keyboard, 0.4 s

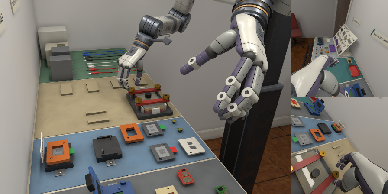R -41 406 889, 0 100 0, -73 0 -68, 36, tips 15 21 125, 24 71 125, 6 72 125, -10 40 66, -21 39 60. L 96 175 381, -70 70 -14, -33 -13 94, 96, tips 15 12 123, 21 -106 124, 4 -106 125, -13 -107 122, -28 -104 102. Base. Camera 480, 1 46 89, 100 -3 0

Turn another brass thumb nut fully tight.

R> f9 e4 x2 middle 0 -1 0
